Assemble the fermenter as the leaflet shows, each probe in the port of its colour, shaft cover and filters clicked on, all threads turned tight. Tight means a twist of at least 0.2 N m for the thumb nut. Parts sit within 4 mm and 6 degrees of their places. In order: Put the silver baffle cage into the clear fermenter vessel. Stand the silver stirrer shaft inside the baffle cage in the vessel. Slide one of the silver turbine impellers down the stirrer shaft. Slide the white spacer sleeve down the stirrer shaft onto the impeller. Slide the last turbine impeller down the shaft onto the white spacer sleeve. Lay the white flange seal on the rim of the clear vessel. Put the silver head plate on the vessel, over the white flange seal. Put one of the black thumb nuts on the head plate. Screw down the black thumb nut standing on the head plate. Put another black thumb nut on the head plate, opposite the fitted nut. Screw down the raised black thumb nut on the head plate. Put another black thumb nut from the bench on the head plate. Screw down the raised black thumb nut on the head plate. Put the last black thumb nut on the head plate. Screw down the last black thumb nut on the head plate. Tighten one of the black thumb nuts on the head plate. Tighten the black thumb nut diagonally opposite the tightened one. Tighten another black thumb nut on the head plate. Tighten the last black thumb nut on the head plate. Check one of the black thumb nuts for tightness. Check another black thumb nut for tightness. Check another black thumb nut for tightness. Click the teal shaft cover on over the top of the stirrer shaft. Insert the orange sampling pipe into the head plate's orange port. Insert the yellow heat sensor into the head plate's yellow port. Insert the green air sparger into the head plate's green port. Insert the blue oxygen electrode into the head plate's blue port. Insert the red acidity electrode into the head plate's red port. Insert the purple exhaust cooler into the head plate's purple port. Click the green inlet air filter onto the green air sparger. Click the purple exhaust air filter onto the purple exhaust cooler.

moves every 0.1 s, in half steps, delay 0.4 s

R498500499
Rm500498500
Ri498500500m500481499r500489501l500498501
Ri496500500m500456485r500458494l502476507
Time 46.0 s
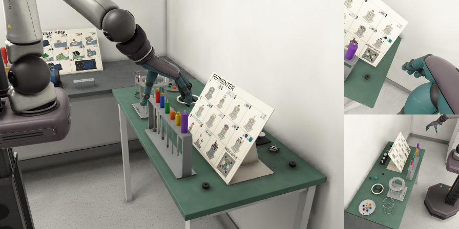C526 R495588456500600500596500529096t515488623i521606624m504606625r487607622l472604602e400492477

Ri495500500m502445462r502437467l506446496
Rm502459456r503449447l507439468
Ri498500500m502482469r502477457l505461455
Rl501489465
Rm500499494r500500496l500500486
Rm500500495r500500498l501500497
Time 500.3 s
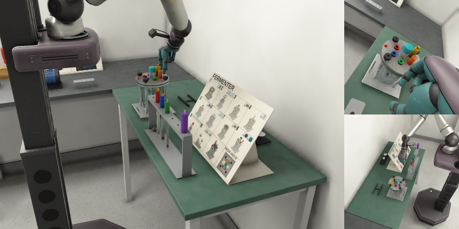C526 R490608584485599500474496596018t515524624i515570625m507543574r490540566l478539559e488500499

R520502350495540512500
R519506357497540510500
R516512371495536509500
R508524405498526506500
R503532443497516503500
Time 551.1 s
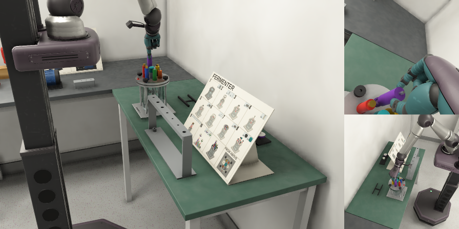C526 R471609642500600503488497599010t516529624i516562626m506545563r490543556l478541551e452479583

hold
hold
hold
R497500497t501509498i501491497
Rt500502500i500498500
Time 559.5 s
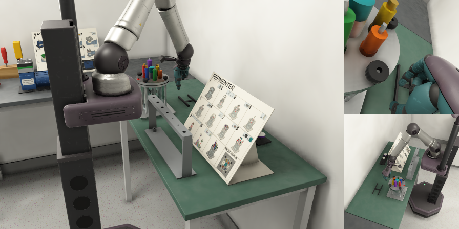C526 R506644633500600504488497599018t515524624i515570625m506544574r490540566l479540559e484517570

R523356475500504503500
R548368457499506504500
R572386438498508509500
R594418420497512510500
R611446410498514512500
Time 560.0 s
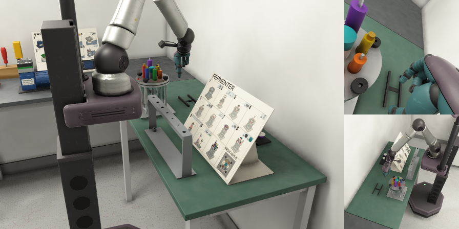C526 R507625632500600504488496599028t515517624i515576625m506544574r490540566l479540559e476508563

R616468403498514512500
R621480400500516513500
R622488399500516513500
R624490397500516513500
R624492397498514512500
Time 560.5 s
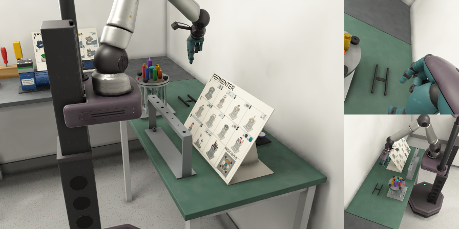C526 R523606620495600503495496600028t515517624i515576625m506544574r490540566l479540559e472502553

R621490397498514512500
R622490396498516512500
R621490397500516513500
R624494397501516511500
R622500399500516510500
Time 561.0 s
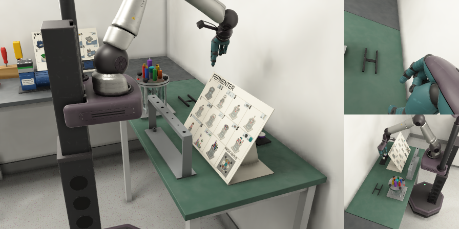C526 R547604601487599504505497600028t515517624i515576625m506544574r490540566l479540559e483505551

R618520400500514510500
R610544407500514510500
R590580422500512510500
R567610441
R539634462
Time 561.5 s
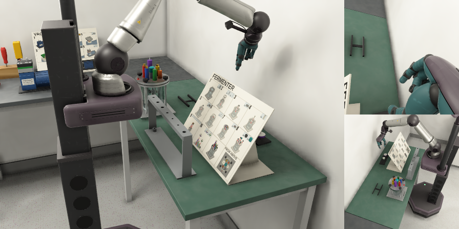C526 R571603582480598505516498599028t515517624i515576625m506544574r490540566l479540559e499514549

R519648480500504500500e560582487
R508654491500502500500e552582491
R501656496e548586495
R500650497
R497642497
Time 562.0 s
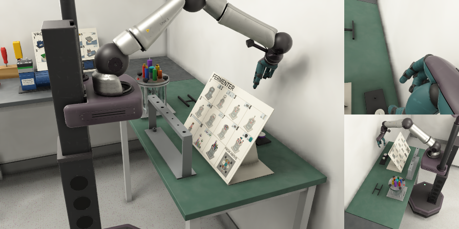C526 R586621570475597506522500598028t515517624i515576625m506544574r490540566l479540559e516531545

R497616497
R497586497
R498550499
hold
hold
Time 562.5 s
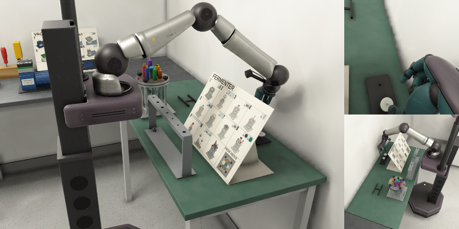C526 R586650569474596506522500597028t515517624i515576625m506544574r490540566l479540559e526547544

hold
hold
hold
hold
hold
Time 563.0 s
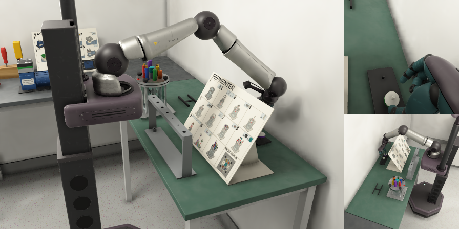C526 R586659569475597506523500597028t515517624i515576625m506544574r490540566l479540559e528554544

R497500500
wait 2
R496514499
R496528499
R496540499
R497544497t500505500i500495500
R497540497
R497534497t500505500i500495500
R498524499t500504500i500495500
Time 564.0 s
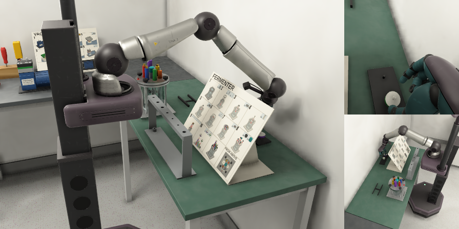C526 R586660570475597506523500597028t515517624i515576625m506544574r490540566l479540559e529556544

Rt500503500i500495500
Rt500503500i500495500
Rt500499500i500495500
Rt500506499i500493499
Rt502521494i503480493m500500498r500500498l500500498
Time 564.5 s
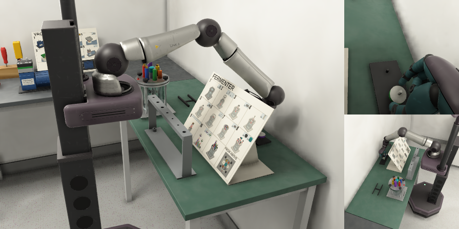C526 R586668569475597506522500597020t515523624i515570625m506544574r490540566l479540559e530561544

Rt504535487i506468486m500500497r500500497
Rt504538484i507465483m500500497l500500497
R498494499t504539484i507465483m500500497r500500497
R498474499m500500497r500500497l501500498
R498448499m500500497l501501498
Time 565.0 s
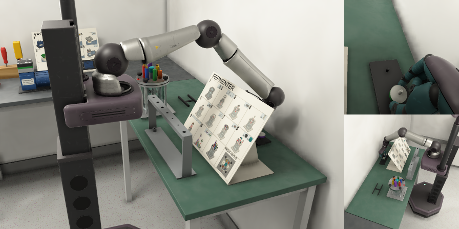C526 R586669570475597506523500597016t515524624i515566625m507544574r490540565l479540559e530562543

R498410499m500500497r500500497l500501498
R497382497e477420499
R497360497m500500497r500501497l500500498
R497352497
R497346500t503538484m500500497l500501498
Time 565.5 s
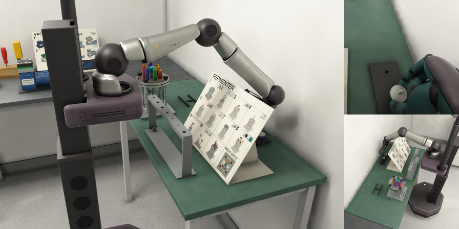C526 R586666569475597506523500597014t516526624i515565625m507544569r490540561l479540555e530560544

R497346500m500501498r499501498
R497346500
R494346501
R482348506
R464354515
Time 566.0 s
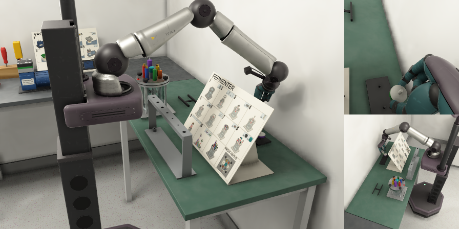C526 R586641569475597506523500597014t516526624i515565625m507544565r490541557l479541552e523542544

R437376529e425414506
R410400543
R387434555
R373462564
R364486567
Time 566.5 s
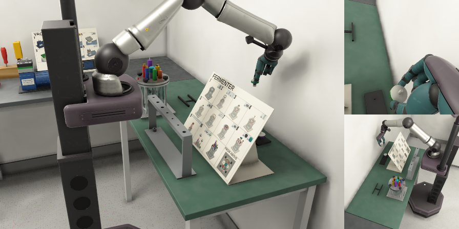C526 R584612570475597506523500597014t515526624i515565625m507545563r490542556l478542552e514527545

R362498567
R362504567
R362504567
R362504567
R362504567
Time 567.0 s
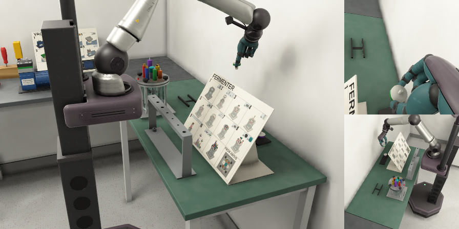C526 R564599581475597506523500597014t515526624i515565625m507545563r490542556l478542552e495510547

R363506566
R363506566
R363506566
R362504567
R362504567
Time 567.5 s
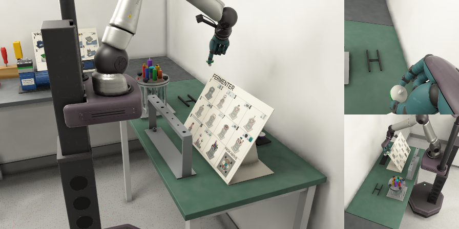C526 R537600595475597506523500597014t515526624i515565625m507545563r490542556l478542552e477501546

R360504566
R361504565
R364506564
R368510563
R381516557
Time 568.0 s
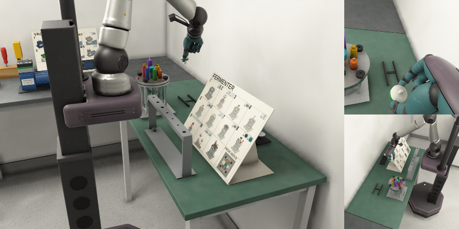C526 R511601608475597506523500597014t515526624i515565625m507545563r490542556l478542552e463496542

R412526541
R444534524
R474528510
R490516502500502500500
hold
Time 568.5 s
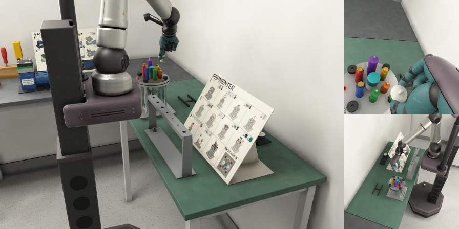C526 R485603621475597506523500597014t515526624i515565625m507545563r490542556l478542552e456494539

hold
hold
hold
R501510496500500503500
R501518496
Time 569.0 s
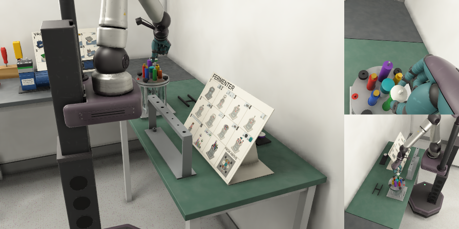C526 R478607624475597506523500597014t515526624i515565625m507545563r490542556l478542552e456495542

R501526496
R501526496
R500524497
R498522496
R498520496
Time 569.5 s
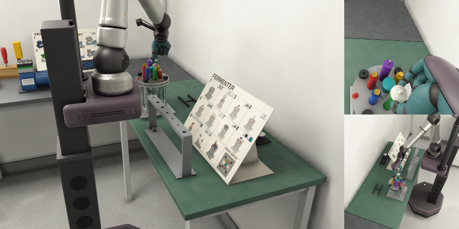C526 R479609624474596506523500597014t515526624i515565625m507545563r490542556l478542552e457495543

R500518497
R500516497
R500520497
hold
hold
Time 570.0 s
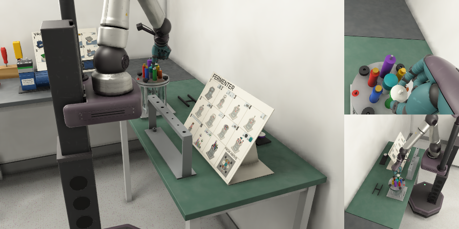C526 R479613624474596506523500597014t515526624i515565625m507545563r490542556l478542552e459496546

hold
hold
R497512497t503529490i505472489r500501500
R497508497t501510498i502490498
R497504497t500499500i500501500r500499500
R498496496t500497500i500503500r500499500
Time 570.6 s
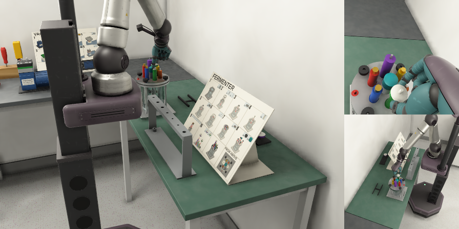C526 R479614624474596507523500597014t515526624i515565625m507545563r490542556l478542552e459497547

R498474496t500496500i500505500
R500450497t500493500i500508500m500499505r500500503l500500502
R500436497t500496500m500498507r500499504l500500503
R500440497i500503500m500498507r500499507l500499504
R500458497t500501500m499500506l501498505
R500476497r500500504l500499503
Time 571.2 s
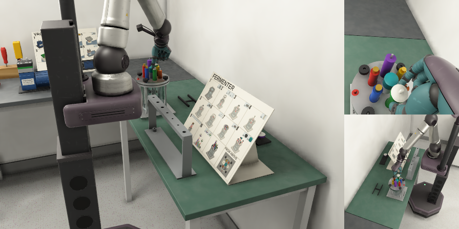C526 R479614624474596506523501597020t516522624i515568625m507545563r490541556l478542552e459497547

Rr500500502
Rm500500501r500500502l500500501
Rm500500501l501499502
hold
R501498496t500494500i500507500
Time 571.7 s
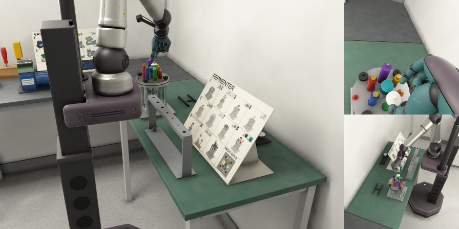C526 R479604624474596506523500597025t516519624i515574625m506543573r490540564l478540557e455494540

R517498486500496500500
R541498472501492498500
R572496453501486496500
R595496438502482494500
R611496428501480493500
R620496423502478491500t500499500
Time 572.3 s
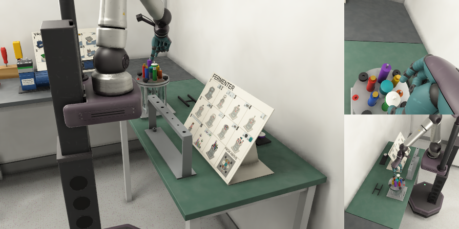C526 R479604624474596506523500597031t515515624i515579625m506543574r490540566l479539559e455494539

R624496421502478491500
R624496418502478491500
R625496417500478490500
R625494417500478490500
R625494417500478490500
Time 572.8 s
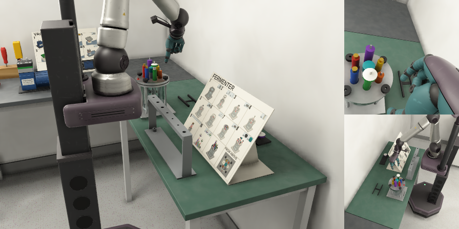C526 R497603613477597504512499599034t515513624i515581625m506543574r490540566l479539559e460495540

R624494418501478493500
R624496418501476493500
R624496418500476490500
R624496418500476490500
R624496415500478490500
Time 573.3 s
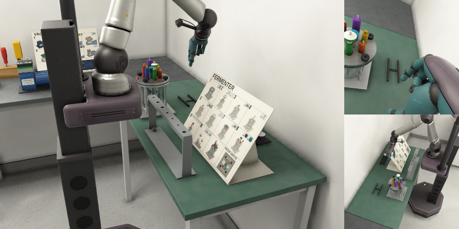C526 R522603598483598502497498600035t515512624i515581625m506543574r490540566l479539559e471498544

R624496415502478491500
R624496415502478491500
R623496417502478491500
R624496418500478490500
R623502420500478490500
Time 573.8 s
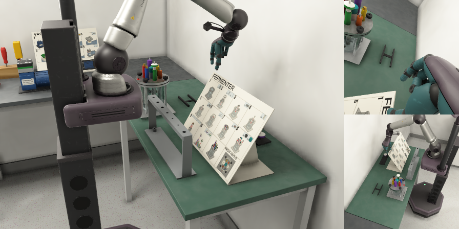C526 R547602583488599500481498598035t515512624i515581625m506543574r490540566l479539559e487506546

R620514420500478490500
R613538425501480493500
R601564430501482493500
R579596445502486494500
R553620461501490496500e565600471
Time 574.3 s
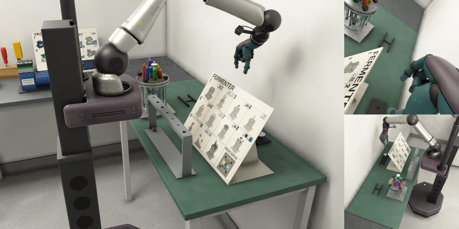C526 R571601568494600500467499594035t515512624i515581625m506543574r490540566l479539559e506518544

R529636477
R515642489500496497500
R504646495
R500646497
R497642497
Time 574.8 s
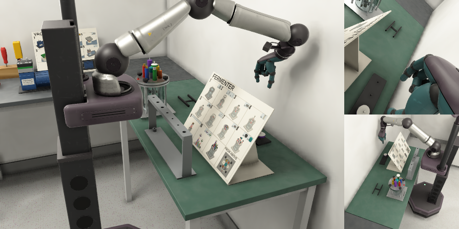C526 R591614556498600500456499590035t515512624i515581625m506543574r490540566l479539559e523537537

R497632497
R498608499
R498580499
R498548499
hold
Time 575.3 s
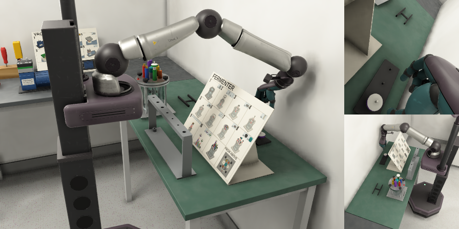C526 R593642555499600500454500589035t515512624i515581625m506543574r490540566l479539559e530553536

hold
R496502499
hold
hold
R497514500
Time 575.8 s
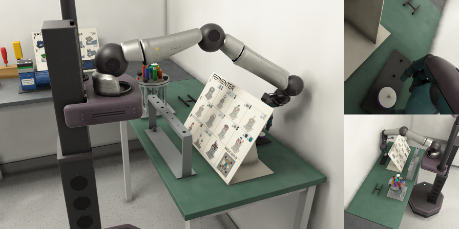C526 R593658555499600500454500589035t515512624i515581625m506543574r490540566l479539559e532564536

R497528500501502498500
R497542500
R498546499t500505500i500495500e506534489
R497542497e507534488
R497536497t500505500i500495500
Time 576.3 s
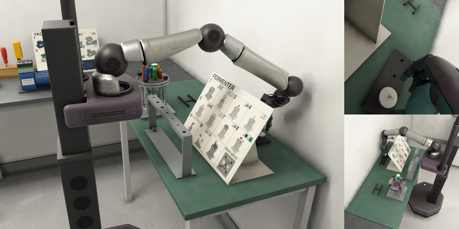C526 R593659555499600500454500589035t515512624i515581625m506543574r490540566l479539559e532564536

R498524499t500504500i500496500
Rt500504500i500496500
Ri500496500
Rt500499500i500496500
Rt500507499i500493499
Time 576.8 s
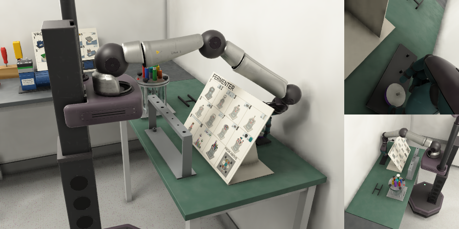C526 R592667555500600500455500589028t515517624i515576625m506543574r490540566l479539559e534569535

Rt501522495i502479495m500500497r500500498l500500498
Rt503536488i505467488r500500497
Rt503538486i505464485m500500497l501500497
R498494499t504538486i501463484m500500497r500500497
R497474500t510536487m500500497r500500497l501501498
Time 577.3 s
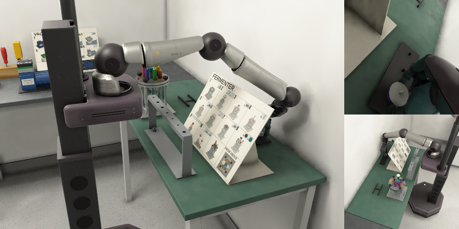C526 R592669555500600500455500589024t516519624i515573625m506543574r490540566l479539559e534571535

R497446500t513537486m500500497l501500498
R497408500m500500497r500500497l500500498
R497378497
R498358499i504465485m501500497r500501497l500500498
R498348499
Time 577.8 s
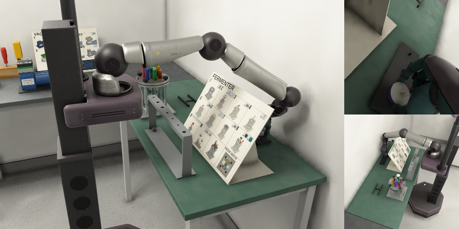C526 R592668555500600500455500589020t511522624i518571625m506543569r490540562l479539556e534570535

R498344499e473414498
R498342499t501538485m500501498r500501498l500501499e471418494
R496342499e471424491
R492342501
R478348511t499538485m500501499r499501499l500501499
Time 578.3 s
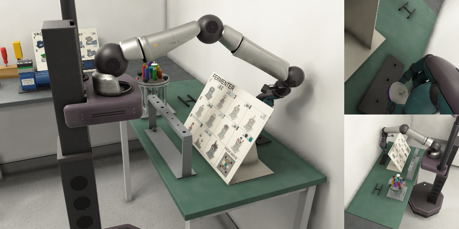C526 R592646555500600500455500589021t520522624i515571625m507543565r490541558l479539553e530554537

R461354525
R436376543
R414402561
R394434576
R380462586t500538485i507464485r500501500l500501500
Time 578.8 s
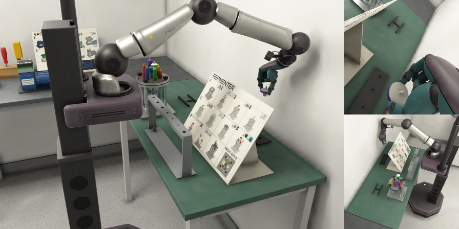C526 R592616555500600500455500589021t520522624i514571625m507545563r490542556l478541552e524538536

R374480588
R372492589e406430526
R369496589
R371498591
R369496589
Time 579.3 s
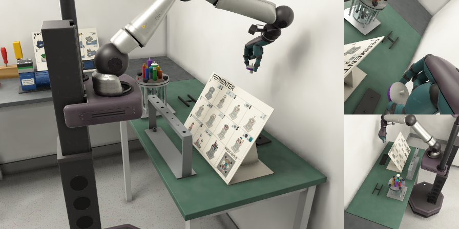C526 R576598567500600500455500589021t518522624i514571625m507545562r490542556l478541551e508520543

R371496591t501538486
R371496588
R371498588
R371498588
R372498589
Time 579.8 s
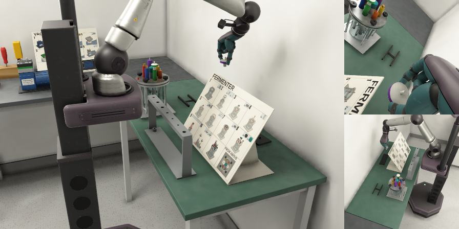C526 R551597585500600500455500589021t517522624i514571625m507545562r490543556l478542551e489507547

R372496589
R372496589
R371496588
R371498588
R371496588
